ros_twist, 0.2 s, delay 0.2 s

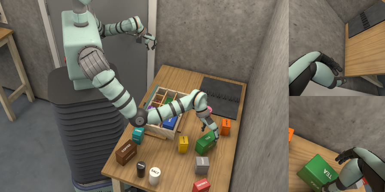R 524 -436 96, 0 0 -100, 41 -91 0, 65, tips 13 0 105, 18 78 106, 3 78 106. L 408 237 187, 0 0 -100, -100 0 0, 13, tips 13 -26 105, 18 -52 106, 3 -52 105. Base. Camera 1 -1186 1136, 19 71 -68, 97 -25 1

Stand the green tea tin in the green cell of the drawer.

right_twist: {linear: {x: 0.000, y: -0.001, z: -0.084}, angular: {x: 0.00, y: 0.00, z: 0.00}}
right_gripper: {position: 0.062}
right_thumb: {thumb_x: 0.000, thumb_y: 0.014, thumb_z: 0.000}
right_index: {index_x: 0.000, index_y: -0.007, index_z: 0.000}
right_middle: {middle_x: 0.000, middle_y: -0.020, middle_z: 0.000}
left_twist: {linear: {x: 0.000, y: 0.000, z: 0.000}, angular: {x: 0.00, y: 0.00, z: 0.00}}
left_gripper: {position: 0.014}
left_thumb: {thumb_x: 0.000, thumb_y: 0.000, thumb_z: 0.000}
left_index: {index_x: 0.000, index_y: 0.000, index_z: 0.000}
left_middle: {middle_x: 0.000, middle_y: 0.000, middle_z: 0.000}
cmd_vel: {linear: {x: 0.000, y: 0.000}, angular: {z: 0.00}}
